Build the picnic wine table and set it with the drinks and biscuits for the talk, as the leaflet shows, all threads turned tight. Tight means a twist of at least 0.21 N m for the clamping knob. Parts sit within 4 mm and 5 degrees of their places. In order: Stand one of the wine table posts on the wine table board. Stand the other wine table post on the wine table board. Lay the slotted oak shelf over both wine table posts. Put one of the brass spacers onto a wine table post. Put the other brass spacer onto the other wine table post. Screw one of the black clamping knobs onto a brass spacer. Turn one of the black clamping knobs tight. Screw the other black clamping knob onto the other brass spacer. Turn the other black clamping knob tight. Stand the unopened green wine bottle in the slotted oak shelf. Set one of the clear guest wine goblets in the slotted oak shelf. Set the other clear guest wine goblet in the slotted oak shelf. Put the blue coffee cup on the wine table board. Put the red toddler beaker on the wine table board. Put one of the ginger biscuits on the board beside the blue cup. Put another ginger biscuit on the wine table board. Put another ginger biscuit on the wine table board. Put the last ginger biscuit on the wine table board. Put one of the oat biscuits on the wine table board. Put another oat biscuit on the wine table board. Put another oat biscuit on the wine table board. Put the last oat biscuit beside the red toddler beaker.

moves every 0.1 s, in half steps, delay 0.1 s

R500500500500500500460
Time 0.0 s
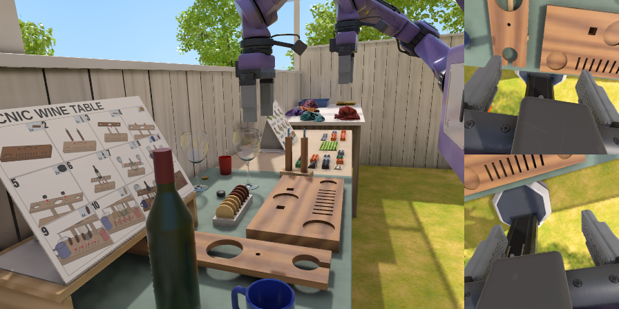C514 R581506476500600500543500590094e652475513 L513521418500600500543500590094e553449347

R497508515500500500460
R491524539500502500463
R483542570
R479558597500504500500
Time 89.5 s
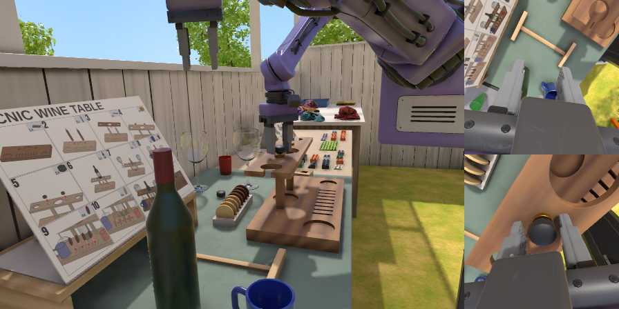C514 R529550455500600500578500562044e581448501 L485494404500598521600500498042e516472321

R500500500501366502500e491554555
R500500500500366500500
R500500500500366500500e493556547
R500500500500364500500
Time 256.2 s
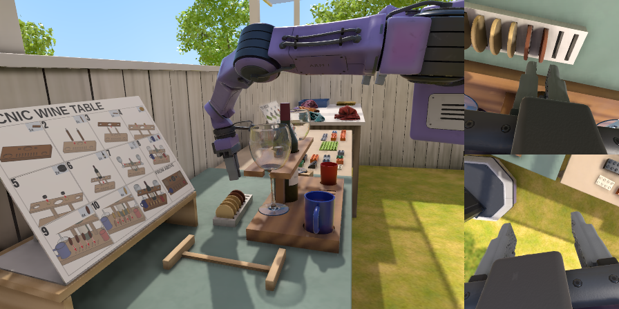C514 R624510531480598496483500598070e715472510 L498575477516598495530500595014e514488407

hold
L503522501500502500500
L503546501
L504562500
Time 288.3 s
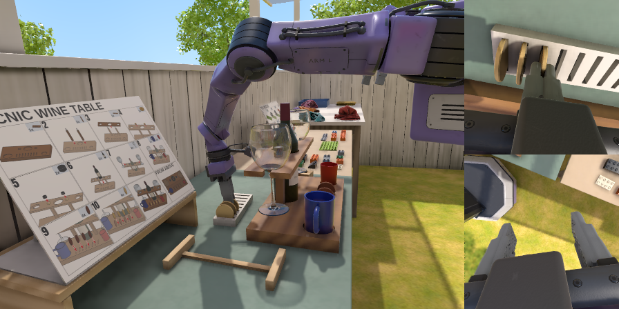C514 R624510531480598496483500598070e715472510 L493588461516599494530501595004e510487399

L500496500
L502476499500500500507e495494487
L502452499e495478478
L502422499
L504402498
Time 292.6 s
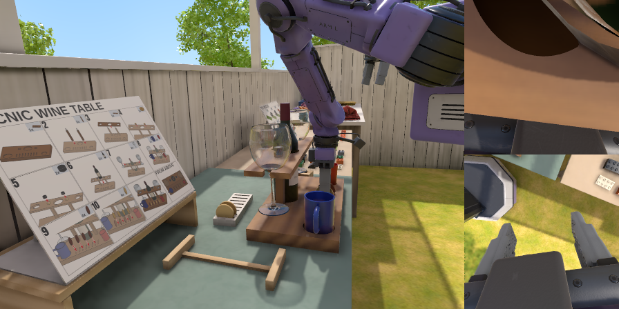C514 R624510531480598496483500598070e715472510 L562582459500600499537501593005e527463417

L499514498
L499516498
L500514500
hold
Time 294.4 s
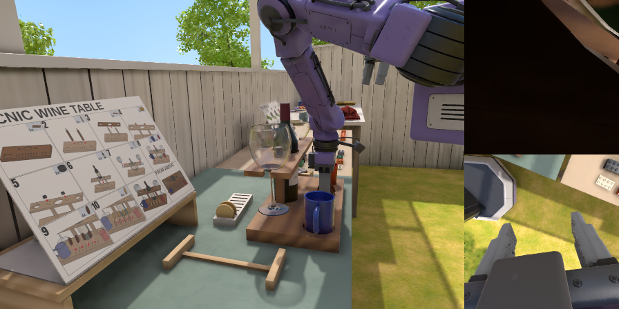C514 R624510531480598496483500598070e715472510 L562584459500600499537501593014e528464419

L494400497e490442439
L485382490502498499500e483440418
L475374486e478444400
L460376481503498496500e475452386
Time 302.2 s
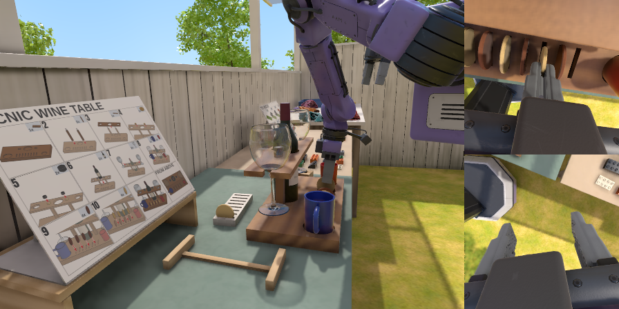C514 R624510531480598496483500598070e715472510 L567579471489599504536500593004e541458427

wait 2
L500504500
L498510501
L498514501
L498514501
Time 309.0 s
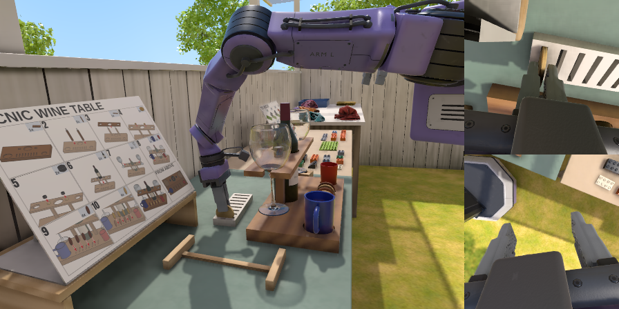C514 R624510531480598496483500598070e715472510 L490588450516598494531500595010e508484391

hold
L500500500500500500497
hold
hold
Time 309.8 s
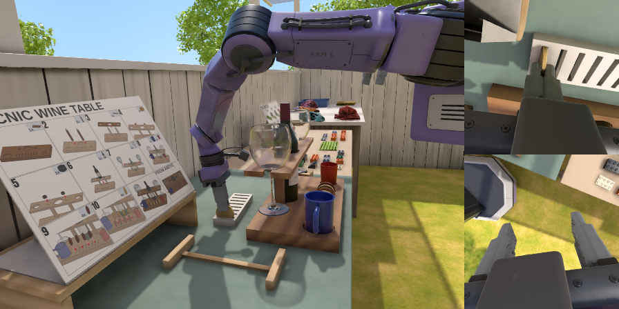C514 R624510531480598496483500598070e715472510 L490588449516598494531500595005e508484391

L502452499e499476480
L502422499e500462466
L504398500
L513380502
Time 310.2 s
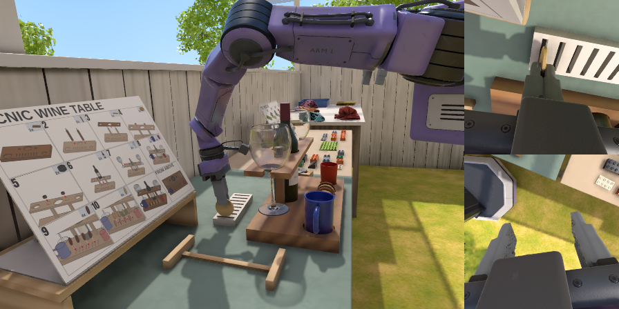C514 R624510531480598496483500598070e715472510 L490582449516599495530500595005e508481388

L521370505500500500500
L533368507e515434465
L546370509499500503500e519436467
L559376514e522438473
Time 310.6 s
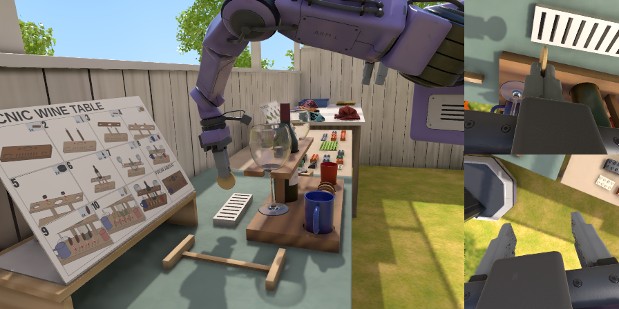C514 R624510531480598496483500598070e715472510 L492561450516599495530500595005e510470382

L574386515500500504500e525438480
L588398516500502504500e528438485
L602410518500502504500e530440488
L615428516500502504500e531444495
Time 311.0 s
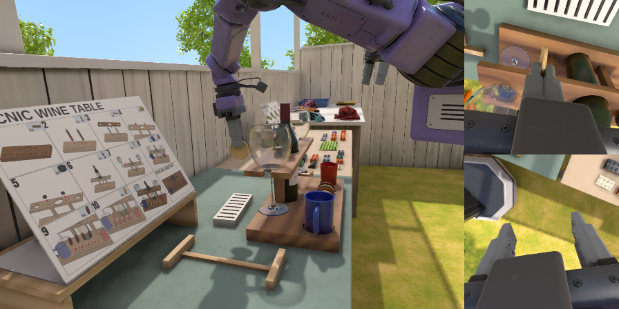C514 R624510531480598496483500598070e715472510 L503542453513599496531500595005e514459378

L625444513500500504500e531448499
L631466507501500506500e532454505
L634484505503502505500
L635504507503502505500
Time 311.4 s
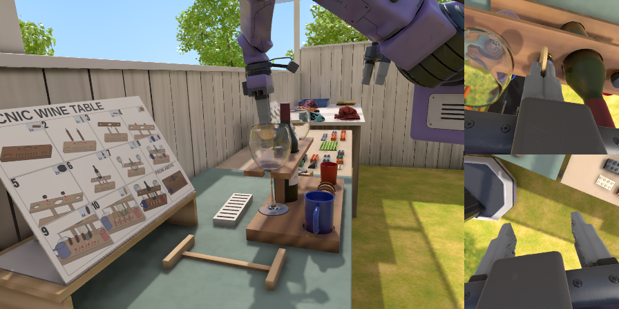C514 R624510531480598496483500598070e715472510 L523531455509599496531501595005e519450377

L635518511502502504500e533466544
L628536522502502504500e532474569
L620550538502504504500e534484589
L606566554502504504500e536496610
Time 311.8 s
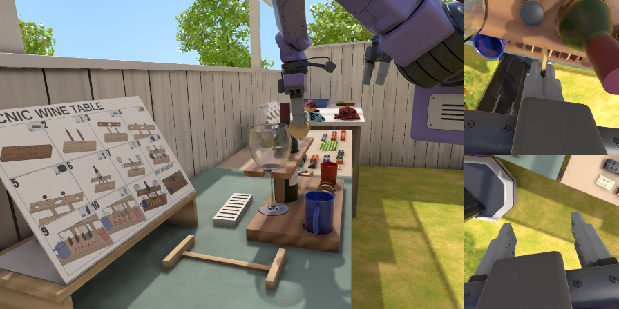C514 R624510531480598496483500598070e715472510 L546533457506600497532501595005e525444383

L592574571505504504500e541510623
L577584581505504504500e541526628
L564592586e542540625
L552602581504502503500e541554619
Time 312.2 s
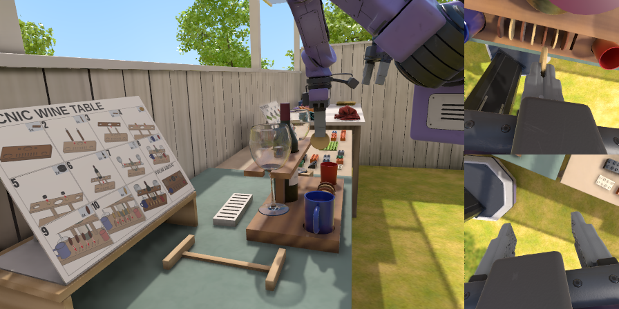C514 R624510531480598496483500598070e715472510 L563546469502600498534501594005e534446408

L544610574504502503500e541564610
L537620560504502503500e536572597
L526624545505502502500e533576582
L517610527e523568560
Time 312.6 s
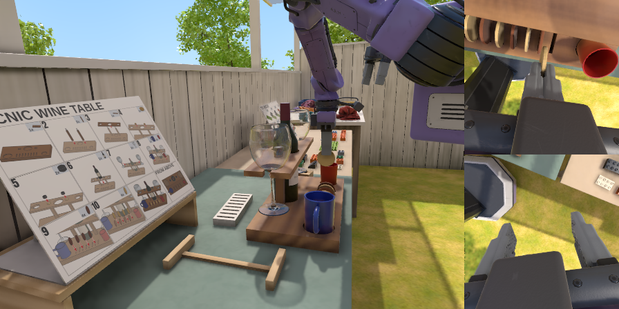C514 R624510531480598496483500598070e715472510 L570564480500600498535501594005e540457426

L508588514e515554542
L503554505
L501528502
hold
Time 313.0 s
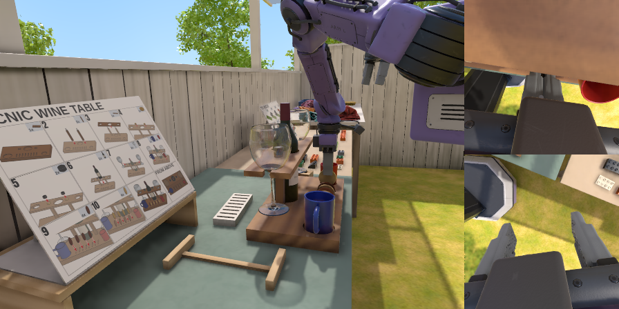C514 R624510531480598496483500598070e715472510 L572578483500600500536500593005e542464431

hold
hold
hold
L498504501
L498508501498500501500
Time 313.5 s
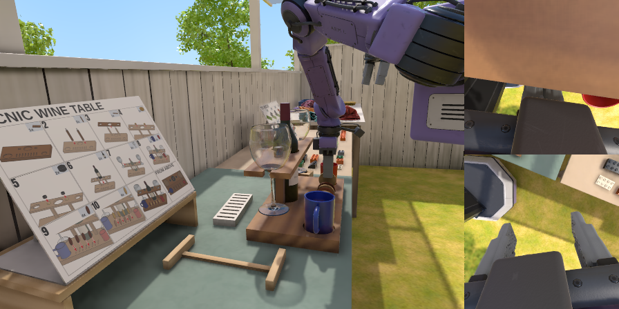C514 R624510531480598496483500598070e715472510 L572579483500600500536499593005e542464431

L499512503
L499514503
L499516503
L500516500
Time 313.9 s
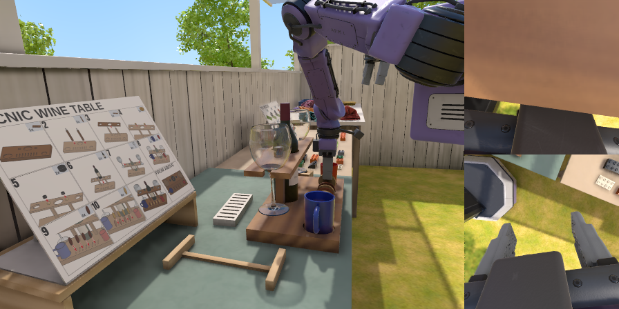C514 R624510531480598496483500598070e715472510 L572581483500600500536500593005e542466432

L499514498
L499514498
L500514500
L500514500
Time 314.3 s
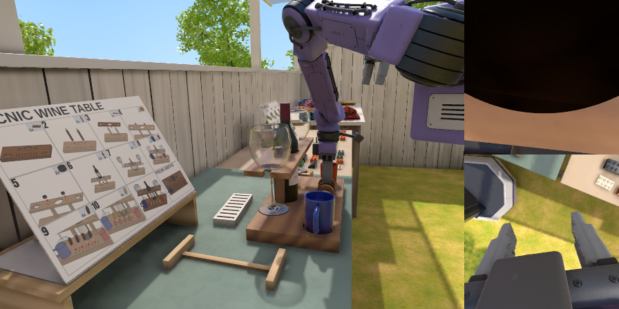C514 R624510531480598496483500598070e715472510 L572584483500600500536500593005e543468433

L500514500
hold
hold
L500500500
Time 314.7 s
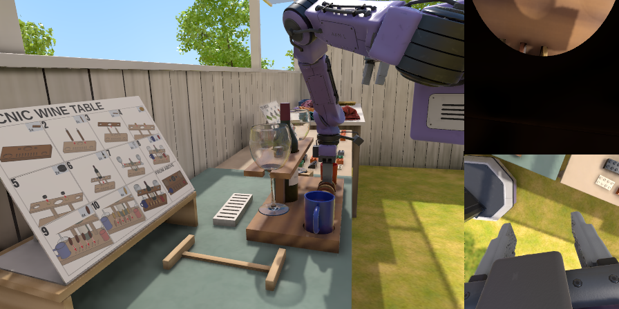C514 R624510531480598496483500598070e715472510 L572585483500600500536500593005e543469434

hold
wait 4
L500500500500500500510
L500500500500500500509
hold
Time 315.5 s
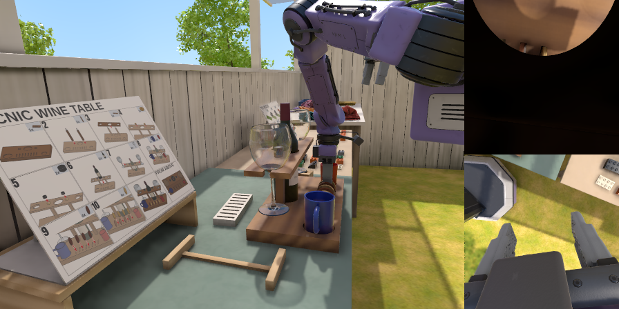C514 R624510531480598496483500598070e715472510 L572585483500600500536500593014e543469434

hold
L499496498
L499474498
L500446500
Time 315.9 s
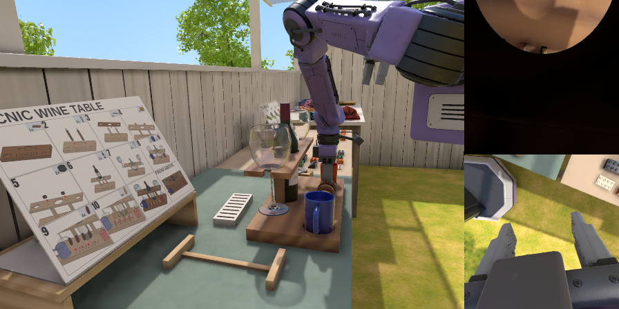C514 R624510531480598496483500598070e715472510 L572584483500600500536500593014e543468433

L502412499
L504386498e488434456
L507368496e488428448
L514362492e493430445
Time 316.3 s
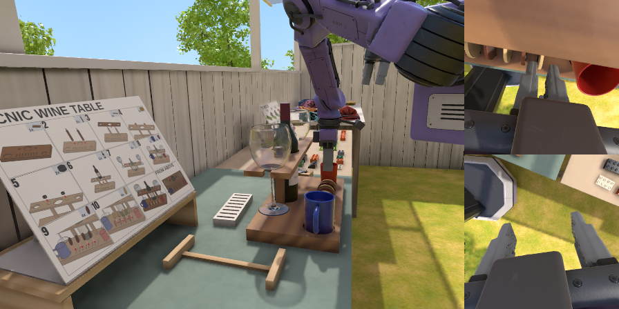C514 R624510531480598496483500598070e715472510 L572567483500600500536500593014e542457427

L529370487e505430450
L546384480e515436456
L556410477
L555436480
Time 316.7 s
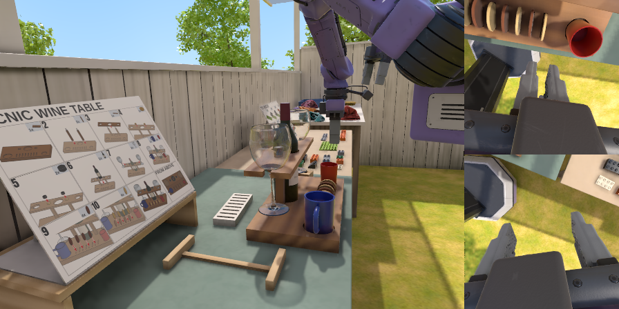C514 R624510531480598496483500598070e715472510 L578547480500600500536500593014e544446419

L540464485
hold
hold
hold
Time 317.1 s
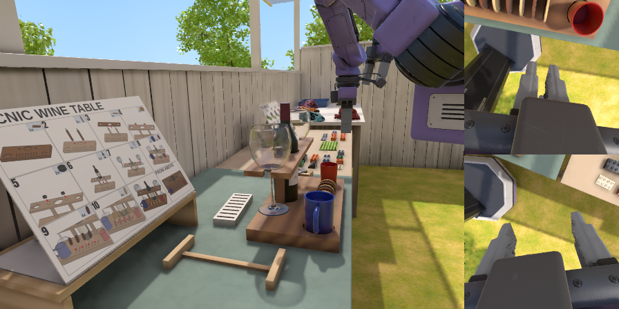C514 R624510531480598496483500598070e715472510 L583543479500600500536500593014e546443418

hold
hold
hold
hold
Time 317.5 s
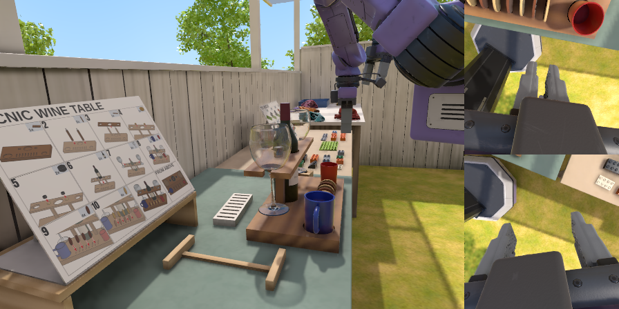C514 R624510531480598496483500598070e715472510 L583543479500600500536500593014e546443418

hold
hold
hold
hold
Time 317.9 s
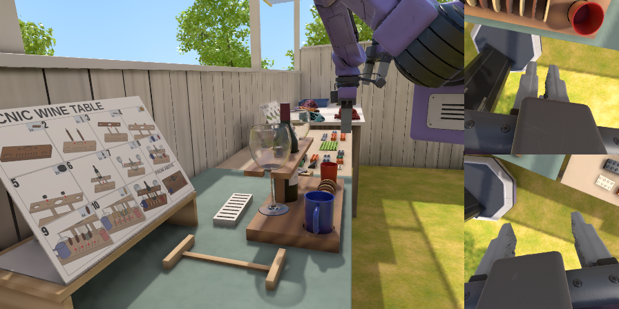C514 R624510531480598496483500598070e715472510 L583543479500600500536500593014e546443418

done
